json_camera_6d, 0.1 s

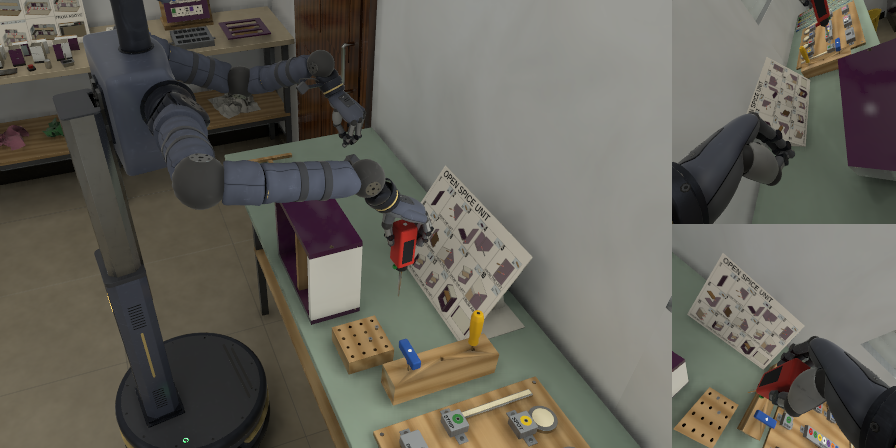R 144 30 1323, -1 78 63, 91 -26 33, 35, tips 17 22 124, 24 72 125, 5 72 125, -12 72 121, -27 68 109. L 28 -226 1688, -3 78 62, -80 -39 46, 0, tips 15 -47 117, 22 -46 124, 5 -47 123, -11 -42 57, -22 -41 52. Base. Camera 2086, 1 -78 -63
{"right": {"position": [0.144, 0.030, 1.323], "rotation": [-0.419, -0.571, 0.706, 0.908, -0.256, 0.332], "gripper": 0.035, "thumb": [0.017, 0.022, 0.124], "index": [0.024, 0.072, 0.125], "middle": [0.005, 0.072, 0.125], "ring": [-0.012, 0.072, 0.121], "little": [-0.027, 0.068, 0.109]}, "left": {"position": [0.028, -0.226, 1.688], "rotation": [-0.600, 0.484, -0.637, -0.800, -0.392, 0.455], "gripper": 0.000, "thumb": [0.015, -0.047, 0.117], "index": [0.022, -0.046, 0.124], "middle": [0.005, -0.047, 0.123], "ring": [-0.011, -0.042, 0.057], "little": [-0.022, -0.041, 0.052]}, "base": [0.000, 0.000, 0.000]}

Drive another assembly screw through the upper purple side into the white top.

{"right": {"position": [0.131, 0.047, 1.348], "rotation": [-0.563, -0.521, 0.641, 0.826, -0.347, 0.444], "gripper": 0.020, "thumb": [0.020, 0.072, 0.099], "index": [0.020, 0.042, 0.114], "middle": [0.005, 0.055, 0.119], "ring": [-0.012, 0.066, 0.120], "little": [-0.027, 0.068, 0.109]}, "left": {"position": [0.028, -0.226, 1.689], "rotation": [-0.600, 0.484, -0.637, -0.800, -0.391, 0.456], "gripper": 0.000, "thumb": [0.016, -0.059, 0.110], "index": [0.021, -0.037, 0.120], "middle": [0.004, -0.038, 0.118], "ring": [-0.010, -0.043, 0.055], "little": [-0.022, -0.042, 0.051]}, "base": [0.000, 0.000, 0.000]}
